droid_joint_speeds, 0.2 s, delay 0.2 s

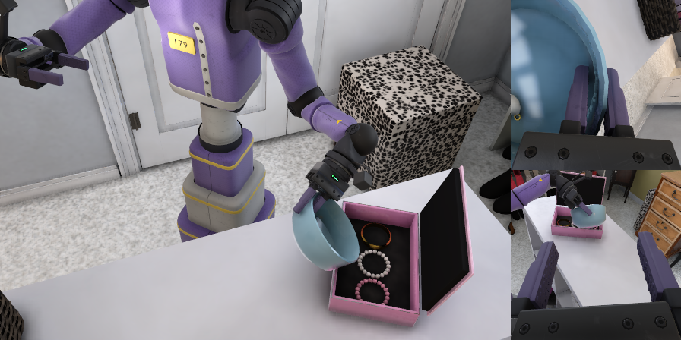R joints 52 36 -20 92 -49 84 -69, 349 -70 439, -19 98 -7, 94 20 27, 68. L joints -13 10 58 113 -102 80 -17, 273 344 202, 86 -28 -43, 5 -79 62, 12. Torso joints 463. Camera 799 510 904, -61 -31 -73, -45 89 -1

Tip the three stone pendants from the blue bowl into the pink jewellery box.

[-0.01, 0.00, 0.00, 0.00, 0.00, 0.00, -0.01, 0.00, 0.21, -0.04, 0.35, -0.34, 0.21, 0.00, 0.17, 1.00, 0.003]
